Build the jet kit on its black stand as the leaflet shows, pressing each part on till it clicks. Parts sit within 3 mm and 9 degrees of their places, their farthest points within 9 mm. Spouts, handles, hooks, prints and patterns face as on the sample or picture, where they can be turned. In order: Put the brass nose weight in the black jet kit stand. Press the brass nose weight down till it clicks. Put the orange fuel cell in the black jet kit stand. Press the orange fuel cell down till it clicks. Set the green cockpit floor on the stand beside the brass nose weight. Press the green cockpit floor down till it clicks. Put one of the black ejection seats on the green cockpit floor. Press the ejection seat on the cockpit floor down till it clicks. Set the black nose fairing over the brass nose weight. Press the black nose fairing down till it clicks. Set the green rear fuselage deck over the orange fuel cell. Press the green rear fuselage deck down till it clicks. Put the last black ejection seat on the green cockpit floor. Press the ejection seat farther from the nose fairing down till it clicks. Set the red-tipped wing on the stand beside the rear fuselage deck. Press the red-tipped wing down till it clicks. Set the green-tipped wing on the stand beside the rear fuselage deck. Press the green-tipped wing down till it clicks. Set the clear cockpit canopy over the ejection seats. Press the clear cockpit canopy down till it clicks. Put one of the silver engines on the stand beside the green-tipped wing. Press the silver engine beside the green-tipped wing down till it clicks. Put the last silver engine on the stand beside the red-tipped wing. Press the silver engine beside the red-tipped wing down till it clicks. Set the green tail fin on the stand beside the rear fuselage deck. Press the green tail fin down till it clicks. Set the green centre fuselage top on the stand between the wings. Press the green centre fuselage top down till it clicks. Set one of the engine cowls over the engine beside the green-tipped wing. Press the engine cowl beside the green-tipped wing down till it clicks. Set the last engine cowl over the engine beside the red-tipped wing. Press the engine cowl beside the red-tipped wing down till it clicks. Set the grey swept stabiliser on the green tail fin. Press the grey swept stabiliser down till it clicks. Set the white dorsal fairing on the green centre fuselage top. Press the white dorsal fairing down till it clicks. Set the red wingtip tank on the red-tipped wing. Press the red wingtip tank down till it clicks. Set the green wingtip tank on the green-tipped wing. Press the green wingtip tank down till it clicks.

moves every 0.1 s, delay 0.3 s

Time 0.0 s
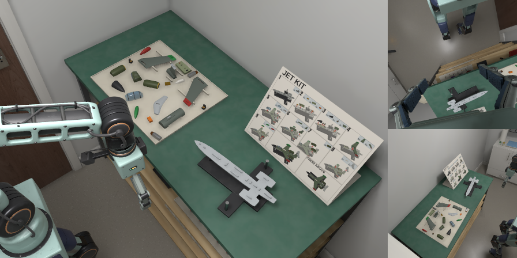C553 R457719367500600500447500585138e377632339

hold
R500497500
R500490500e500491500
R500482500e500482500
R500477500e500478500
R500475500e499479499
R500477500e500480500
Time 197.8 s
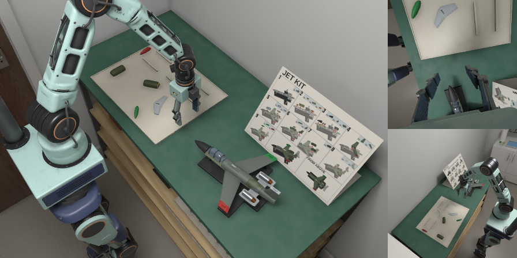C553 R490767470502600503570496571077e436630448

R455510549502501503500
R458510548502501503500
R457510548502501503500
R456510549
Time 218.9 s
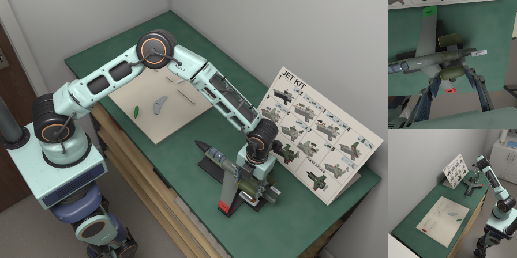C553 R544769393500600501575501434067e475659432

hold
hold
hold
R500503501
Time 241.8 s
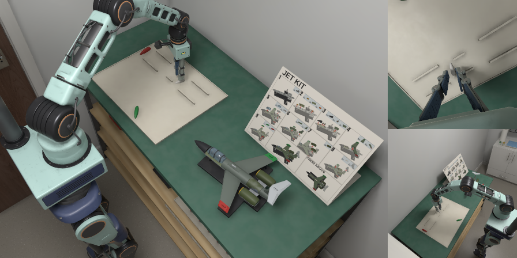C553 R484785539500600500460500591023e441664482

R502515501497500508500
R500512500498500505500
R500507500
R500503500
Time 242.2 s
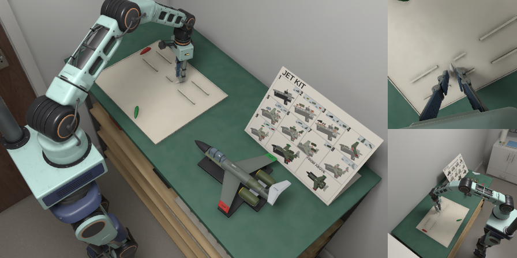C553 R485788539492600497459500591023e446672483

hold
hold
hold
R500499500500500500488
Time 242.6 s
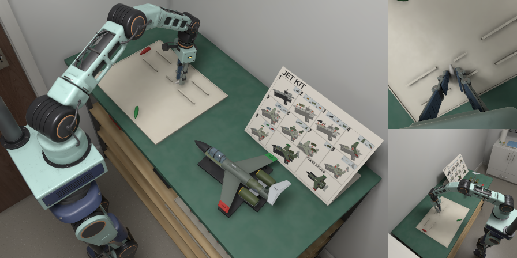C553 R485792539487599495459500591023e448678484

hold
hold
hold
hold
R500498500
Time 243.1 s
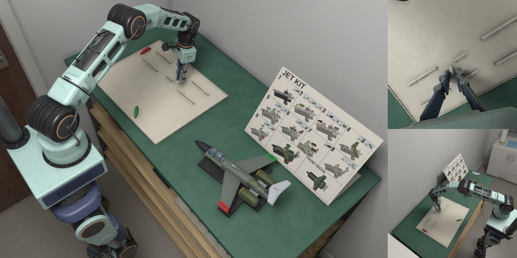C553 R485792539487599495459500591013e448677484

R500495500
R500489500500499500500
R501482497500497500500
R505474486500493500500
R511468473499489500500
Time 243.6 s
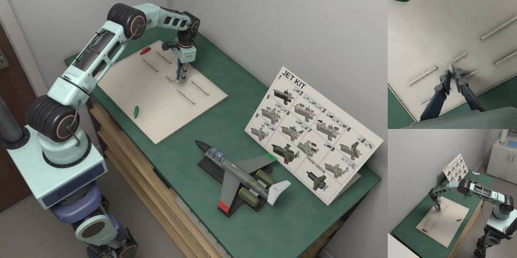C553 R485791539487599495459500591013e448677483

R517469459499484500500
R520476450500479500500
R522482445500476501500
R523486443499474501500
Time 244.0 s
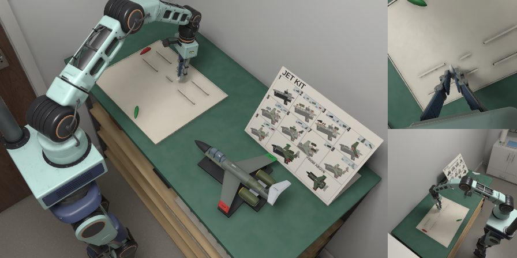C553 R487780533489599493450500587013e448667479

R524489442499471500500
R523491442499469500500
R523492442499469500500
R523494442499468500500
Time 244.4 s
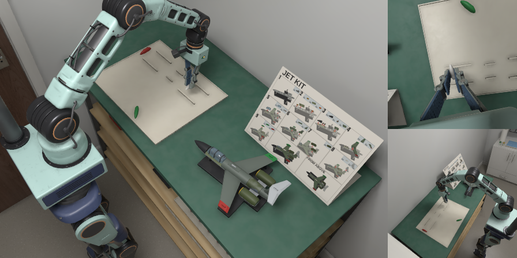C553 R496772510491599490424500564013e451654466

R524495442500467500500
R524495442500468500500
R523495442499469500500
R523496442499469500500
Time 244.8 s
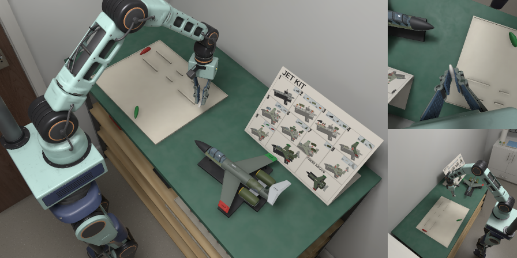C553 R506768485497599487403500522013e455645452

R524497442500470500500
R524498441500472500500
R523498442499474500500e504497468
R523499443499476500500
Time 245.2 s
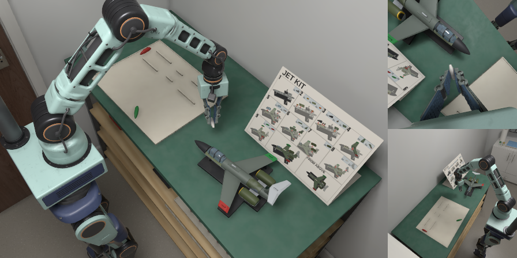C553 R517766459504599487403500475013e457639436

R521501449500481500500
R518503455500485500500
R513506469500490499500
R508507482499494499500
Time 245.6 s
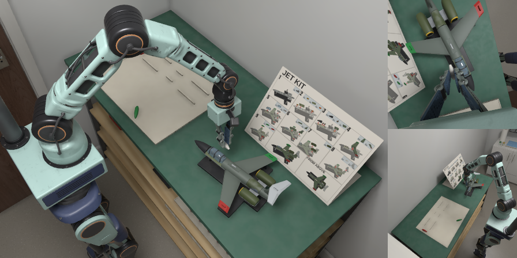C553 R527765434508599489421500439013e460638420

R503504492
R501501497
R500500500500500500500
hold
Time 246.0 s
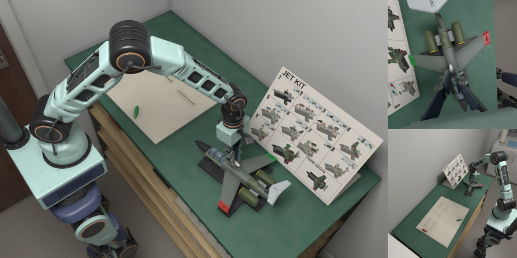C553 R533768419510599490432500427013e463640411

hold
R500503500
R500506500500501500500
R500508500
R500509500
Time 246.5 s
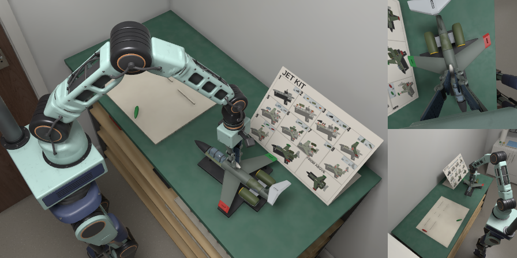C553 R533768419511599490432500426013e463640411

R500507500
R500504500
hold
hold
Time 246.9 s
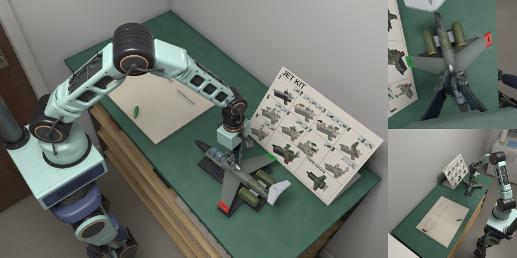C553 R533771419510599490432500427013e465642411

hold
R500501500501500500507
hold
hold
hold
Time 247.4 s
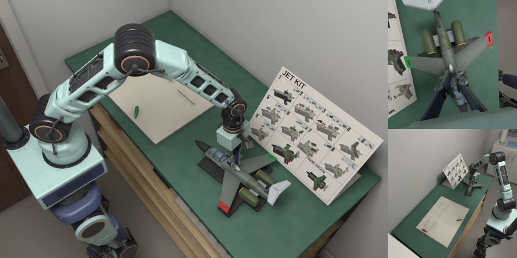C553 R533772419510599490432500427013e465642411

R500499500
R500497500
R501493500
R501489500
R504486499502500500500
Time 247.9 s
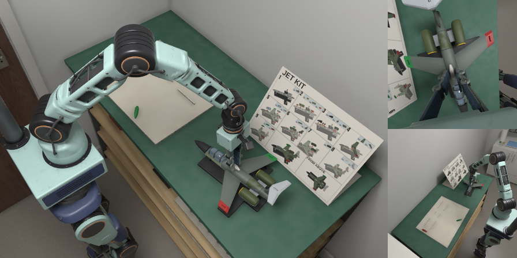C553 R533772419510599491432500427020e465642411

R507487498506500501500
R508494497507500501500
R504504498506500501500
R501507501
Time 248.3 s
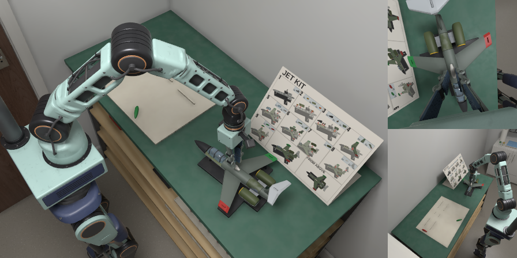C553 R534768419510599492432501427020e463641410

R500504500501500500500
R500501500
hold
hold
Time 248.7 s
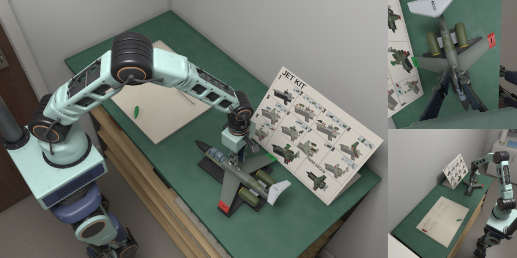C553 R536768418509600500432506427020e464642404

hold
R500502500500500500480
R500503500
R500504500
R500504500
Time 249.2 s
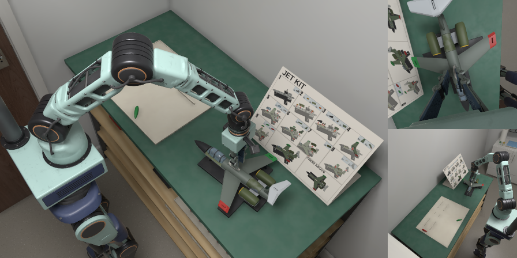C553 R536768418509600500432506427020e464642404

R500507500
R500510500
R500512500
R500516500
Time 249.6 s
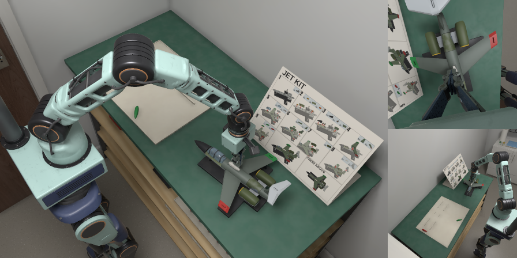C553 R536770418509600500432506427000e465643404

R500519500
R500522500
hold
R500521500
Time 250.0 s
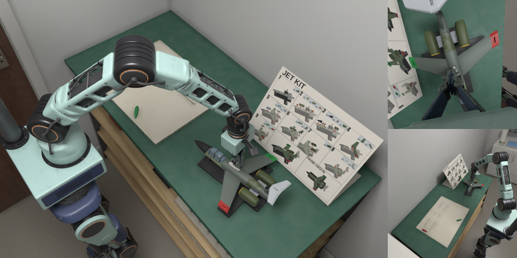C553 R536771418510600500432507427000e466644404

R500515500
R500509500
R500504500
R500501500
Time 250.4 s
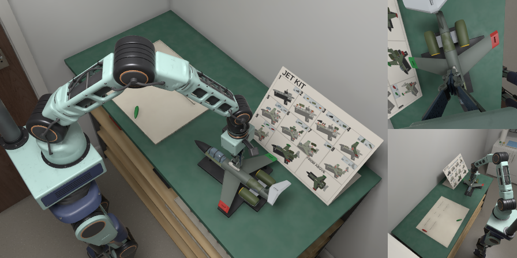C553 R536771418509600500432507427000e467645404

R500500500
hold
hold
R500497500500501500525
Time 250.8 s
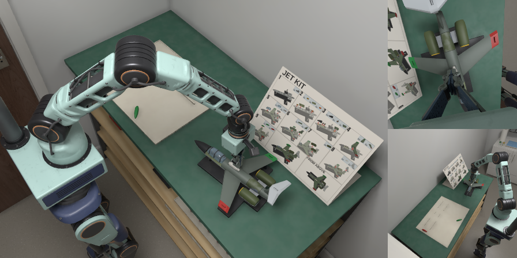C553 R536771418509600500432506427000e466644404

R500493501500500500500
R497487507
R491485517500497500500
R481488534500494499500
R473493549499491499500
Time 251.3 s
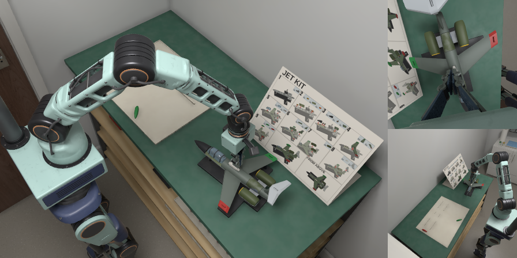C553 R536769418509600500431506428007e465643404

R469498557499489499500
R468501559499488499500
R468503559499486499500
R468504558499485498500
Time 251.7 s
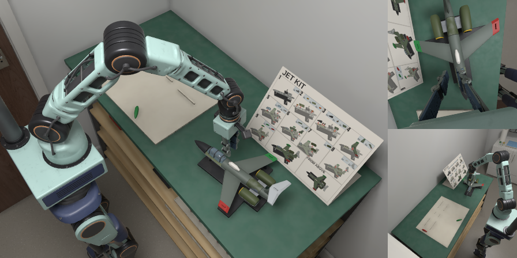C553 R528764432510599500438507422025e460637410

R468506558499484498500
R468507558499484498500
R468507559500483498500
R468507557500483498500
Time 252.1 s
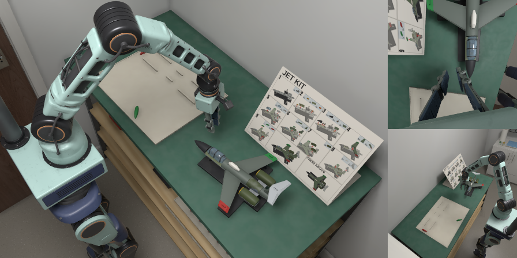C553 R514765457513599501455507411025e455634422

R468508557500482498500
R468509559500481498500
R469508558500482498500
R468508558501482498500
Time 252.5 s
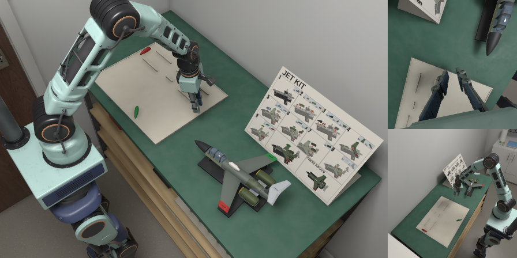C553 R500768482516599503479506402025e452635435

R467509559501481497500
R469509558501482497500
R468508558501482498500e490516533
R468508558502482498500e490517532
